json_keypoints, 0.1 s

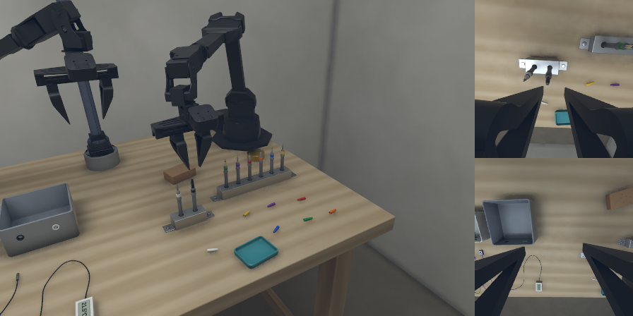R 287 -32 252, -2 -4 -100, -3 100 -4, 66. L 418 151 146, 10 1 -99, 0 100 1, 24. Camera 1043 -71 487, -79 42 -45, 48 88 -3
{"right": {"points": [289.7, -28.0, 371.7, 288.3, -75.4, 253.4, 286.1, 10.5, 250.3]}, "left": {"points": [406.1, 150.6, 265.8, 418.3, 173.5, 146.6, 418.1, 129.5, 146.3]}}

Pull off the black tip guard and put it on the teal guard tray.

{"right": {"points": [289.6, -27.9, 371.6, 288.2, -75.2, 253.2, 286.0, 10.8, 250.2]}, "left": {"points": [406.1, 147.2, 254.6, 419.8, 170.0, 135.5, 419.6, 125.9, 135.2]}}
